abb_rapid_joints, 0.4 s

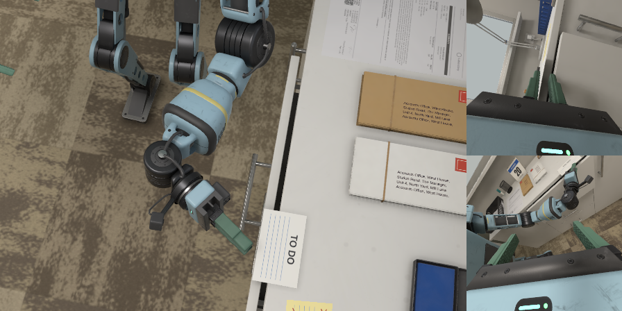R joints 88 32 -41 116 -79 75 7, 433 -22 225, -7 84 -54, 90 -19 -40, 110. L joints 53 10 -24 76 -69 -76 173, 643 373 0, 56 83 0, 0 0 -100, 19. Torso joints 405. Camera 841 394 945, -35 -7 -93, -19 98 0
T_ROB_R: MoveAbsJ [87.5,32.4,-41.2,115.7,-79.4,74.9,7.4], vmax, fine, tool0;
T_ROB_R: g_MoveTo 110.0;
T_ROB_L: MoveAbsJ [52.9,10.3,-24.1,76.2,-69.0,-76.3,173.2], vmax, fine, tool0;
T_ROB_L: g_MoveTo 18.5;
Set_torso [405.4];

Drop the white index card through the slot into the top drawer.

T_ROB_R: MoveAbsJ [87.3,32.5,-41.3,115.7,-79.4,74.8,7.3], vmax, fine, tool0;
T_ROB_L: MoveAbsJ [54.1,9.1,-19.1,73.0,-71.0,-71.2,173.0], vmax, fine, tool0;
Set_torso [406.2];
